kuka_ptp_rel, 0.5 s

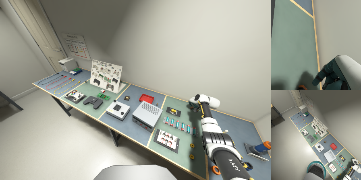R joints 40 30 48 37 -51 -55, 601 -531 40, 15 -34 -93, 92 39 0, 12, tips 15 27 124, 15 66 126, 7 43 74, -10 40 66, -21 39 60. Torso joints 380. Base. Camera 87 -6 691, 75 -1 -66, -1 -100 0

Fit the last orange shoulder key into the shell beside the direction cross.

PTP_REL {A1 0.30, A2 -0.15, A3 -0.98, A4 -0.06, A5 0.58, A6 -0.24}
GRIP(12.0)
